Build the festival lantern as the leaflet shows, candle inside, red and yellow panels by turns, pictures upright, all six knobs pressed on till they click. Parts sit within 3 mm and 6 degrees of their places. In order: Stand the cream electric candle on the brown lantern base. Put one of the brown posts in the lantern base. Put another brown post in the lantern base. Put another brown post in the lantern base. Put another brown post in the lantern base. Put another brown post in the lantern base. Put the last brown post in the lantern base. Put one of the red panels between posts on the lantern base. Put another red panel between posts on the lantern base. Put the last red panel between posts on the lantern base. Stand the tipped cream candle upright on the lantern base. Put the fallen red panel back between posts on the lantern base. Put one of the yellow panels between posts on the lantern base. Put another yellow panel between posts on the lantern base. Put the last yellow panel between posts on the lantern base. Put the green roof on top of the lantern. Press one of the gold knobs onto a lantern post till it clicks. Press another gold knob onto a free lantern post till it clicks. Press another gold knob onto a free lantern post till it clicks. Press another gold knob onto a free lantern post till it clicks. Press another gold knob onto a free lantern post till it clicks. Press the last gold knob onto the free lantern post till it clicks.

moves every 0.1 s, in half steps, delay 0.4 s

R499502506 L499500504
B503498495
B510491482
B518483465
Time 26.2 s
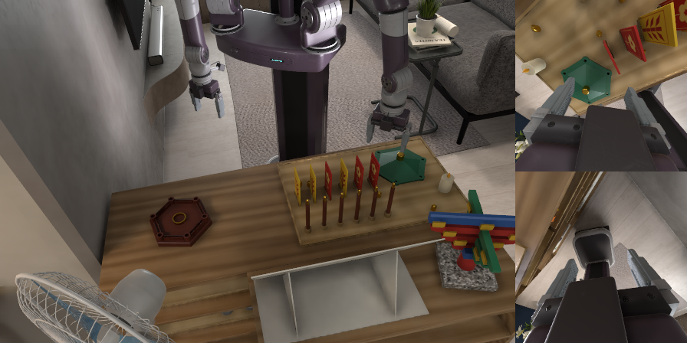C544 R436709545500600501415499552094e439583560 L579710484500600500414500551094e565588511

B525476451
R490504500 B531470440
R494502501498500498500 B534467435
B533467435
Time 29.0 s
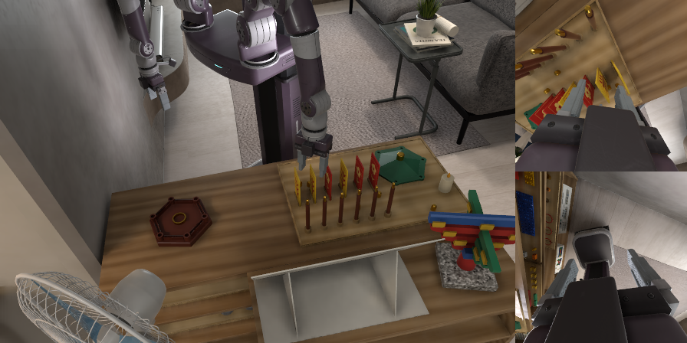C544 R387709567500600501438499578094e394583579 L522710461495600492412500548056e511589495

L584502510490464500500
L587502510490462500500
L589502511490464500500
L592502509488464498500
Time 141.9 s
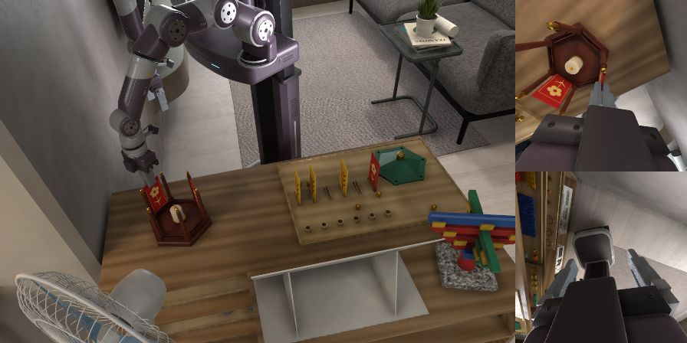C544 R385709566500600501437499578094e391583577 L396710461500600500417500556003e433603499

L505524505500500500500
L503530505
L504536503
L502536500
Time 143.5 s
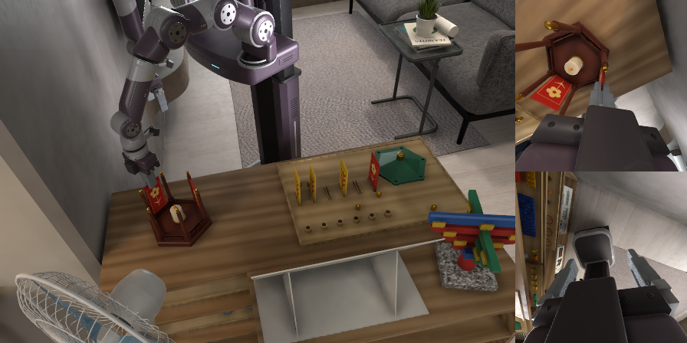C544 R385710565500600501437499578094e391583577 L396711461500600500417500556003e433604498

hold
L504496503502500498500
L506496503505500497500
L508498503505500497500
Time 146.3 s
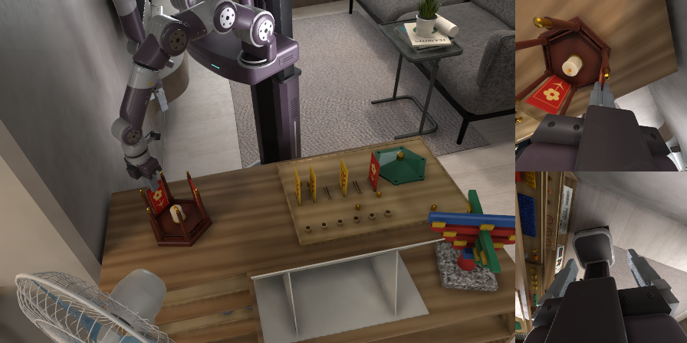C544 R385709565500600501437499578094e391583577 L397716461502600504418499557003e432608497

hold
hold
hold
hold
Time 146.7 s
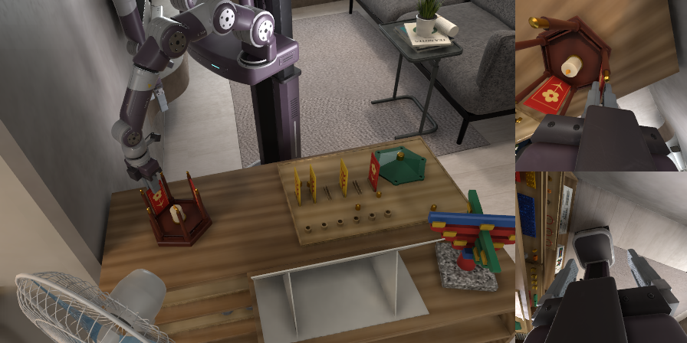C544 R385710565500600501437499578094e391583577 L397717461502600504418499557010e432610496

hold
L501500504500500500526
hold
hold
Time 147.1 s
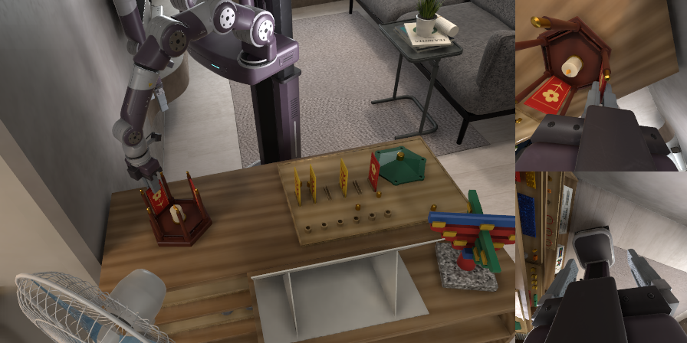C544 R385709565500600501437499578094e391583577 L397717461501600504418499557010e432609496

hold
hold
hold
hold
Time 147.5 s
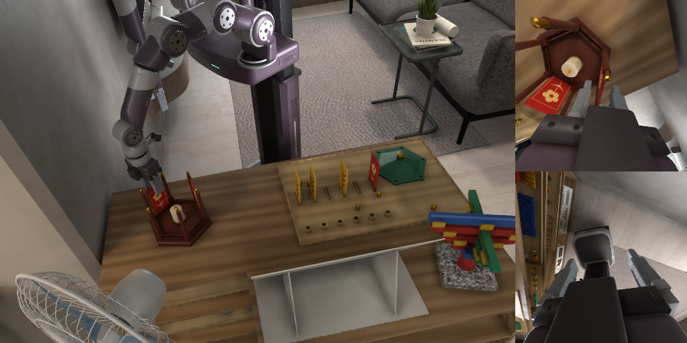C544 R385709565500600501437499578094e391583577 L397717461501600504418499557036e432609496

L501480504
L503458505
L517434507
L535422508
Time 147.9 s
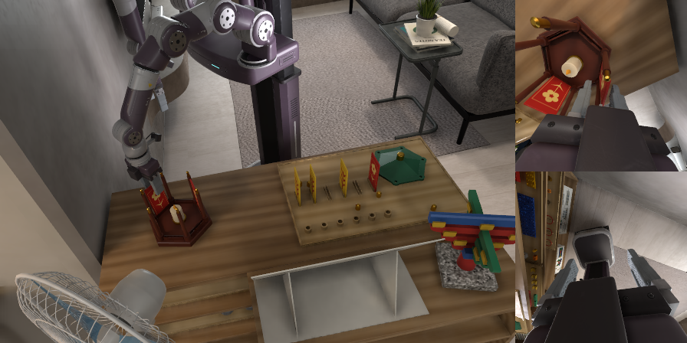C544 R385709565500600501437499578094e391583577 L397717461501600504418499557036e432609496

L567444509498498502500
L593474511
L605494513498498500500
L609502514498496500500
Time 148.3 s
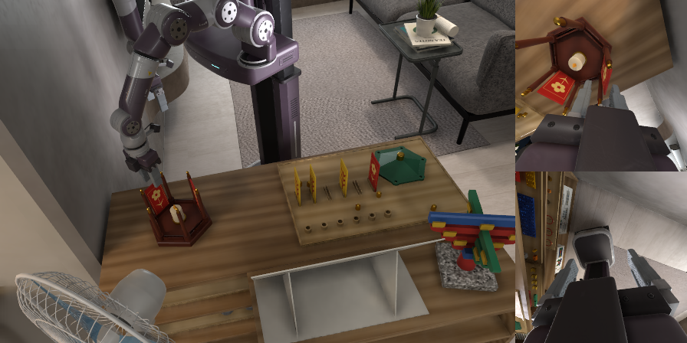C544 R385710565500600501437499578094e391583577 L399706461501600503418499557036e434602498

L609504514496494501500
L609504516496492501500
L611504516498490500500
L611504514498488500500
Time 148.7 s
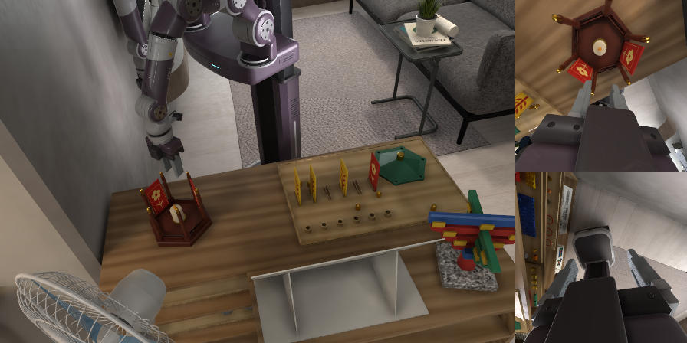C544 R385709565500600501437499578094e391583577 L419701463499600501417499555036e445589500

L609504514496486499500
L609506514496482499500
L609506514496480499500
L609506514496480499500
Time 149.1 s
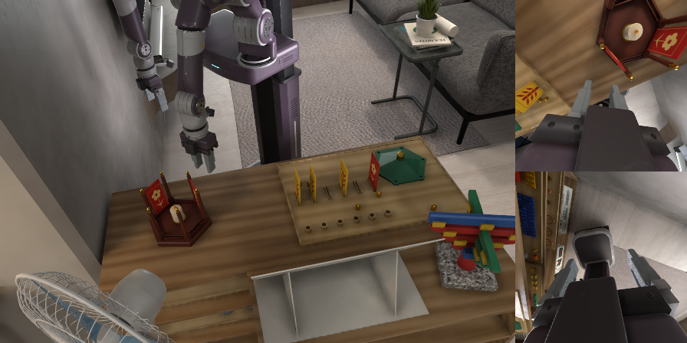C544 R385709565500600501437499578094e391583577 L446702465497600498413498549036e462582499

L609504514496478499500
L610504512496478499500
L611506514498476500500
L613506515496476499500
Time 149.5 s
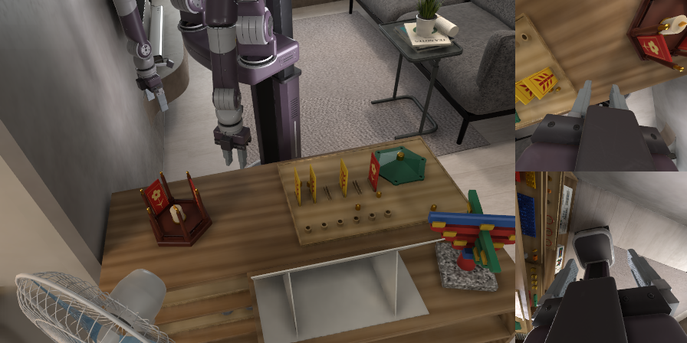C544 R385710565500600501437499578094e391583577 L469703467497600495407499536036e476580498

L613506515496476497500
L613506515496476497500
L613508516496476497500
L613506516496478497500
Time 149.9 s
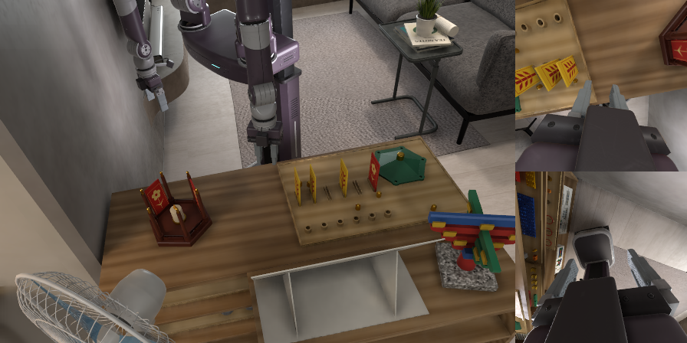C544 R385710565500600501437499578094e391583577 L490704468497600493402499521036e488580499

L613508516496480497500
L611508516496482497500
L611508516496484497500
L613506516496484497500
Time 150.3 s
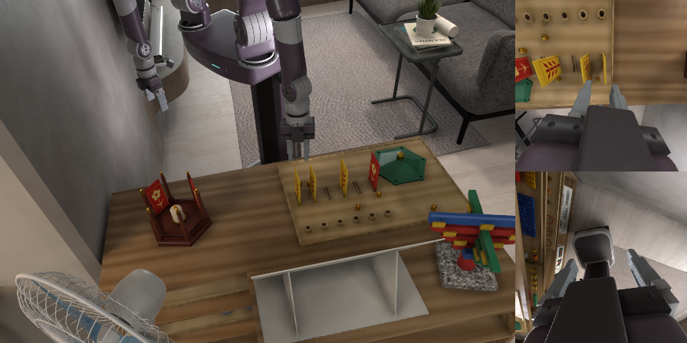C544 R385710565500600501437499578094e391583577 L514705470499599490400499504036e502582503

L611506516496488497500
L613508515496490497500
L611512514496492497500
L605518513496494497500
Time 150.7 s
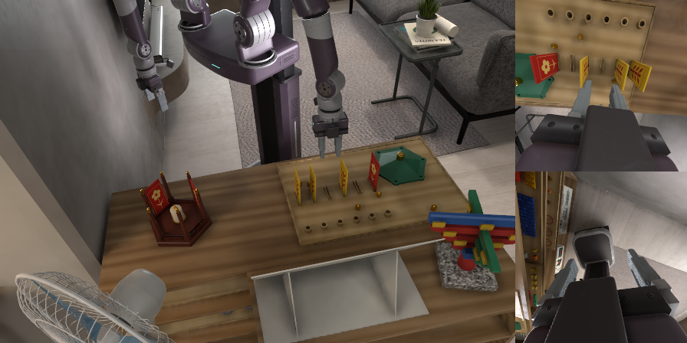C544 R385710565500600501437499578094e391583577 L540706472501599486401499490036e519586508

L581538511496496497500
L553554511
L527552508498498498500
L509538506
